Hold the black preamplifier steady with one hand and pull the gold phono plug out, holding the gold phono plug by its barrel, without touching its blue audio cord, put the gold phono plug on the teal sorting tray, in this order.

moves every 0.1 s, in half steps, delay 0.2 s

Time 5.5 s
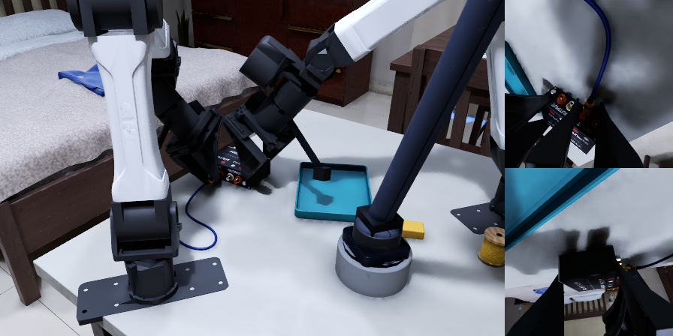C529 R497602429442574534446497416070 L481608426560579510425551543026

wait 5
R514532498495502493500 L504504496498500498474
R528552495494502485500
R543574493491502475500
R561594491490502467500
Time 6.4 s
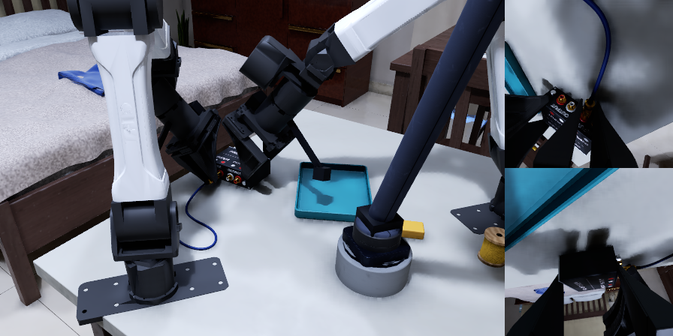C529 R497602429442574534446497416070 L481608426560579510425551542011

R581616489489502457500
R600634491488504449500 L505506491494500499500
R618644497489508441500 L500508464482500500500
R634652507491512435500 L497508434468498504500
R641654514492516432500 L494506410456498505500
R646654524494518430500 L491502384444498506500
R648652529496520430500 L491498364434498507500
R651652533498522430500 L490492344426498508500
R651652533 L488488328419498509500
L487486316413498510500
L489486316413500510500
hold
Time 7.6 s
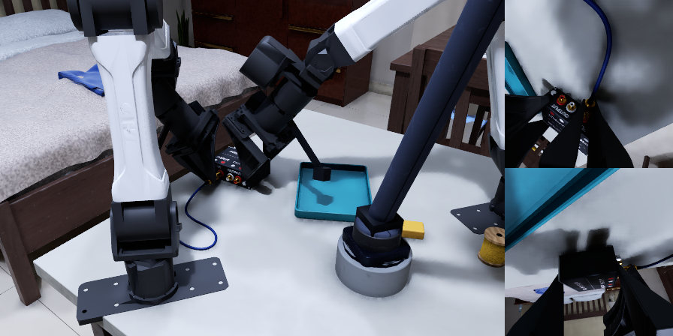C529 R498603429443575534446497416070 L480608425559580508424551540010

hold
R683672537496526416500 L488470288396500510500
R706684539498528408500 L487456262380500508500
R679664538499526420500 L491452261378500504500
R651642537498522432500 L507450316403502497500
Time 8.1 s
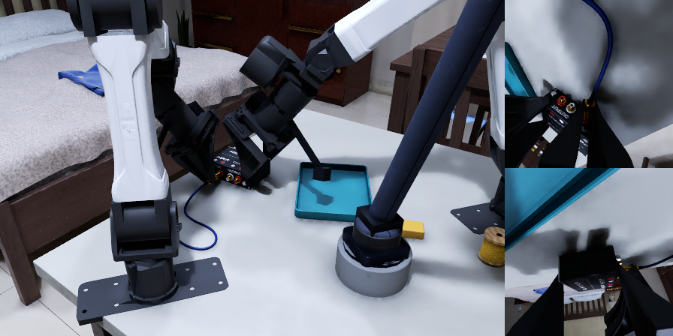C529 R499605428445577534445498416070 L477608417557582499422554532011

R647644536498520432500
R653654535 L496484468482502500500
L494494485490502501500
hold
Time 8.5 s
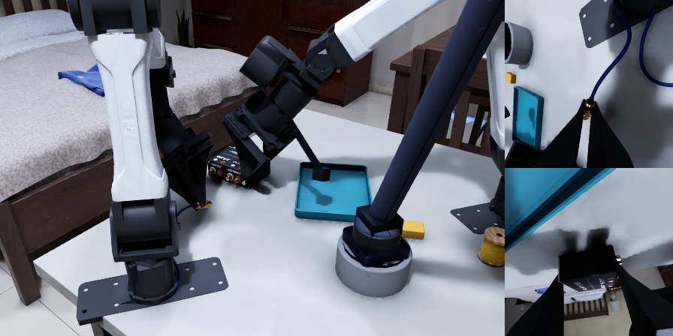C529 R498603429444575534445497416070 L479602396559574467424564508010

hold
hold
hold
hold
